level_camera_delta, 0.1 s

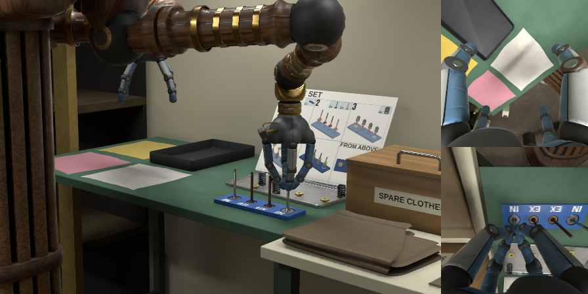R 176 451 1773, 0 100 -1, -6 1 100, 1, tips 0 -10 179, 10 1 179, 0 11 179, -11 0 179. L -228 283 2237, 0 100 0, 75 0 -66, 195, tips 0 110 179, 110 0 179, 0 -110 179, -110 0 179. Base. Camera 1377, 0 20 98, 100 0 0

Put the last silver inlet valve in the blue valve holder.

R500501499500500500499t500511494i488499493m500484490r515500491 L500500500 B500500500
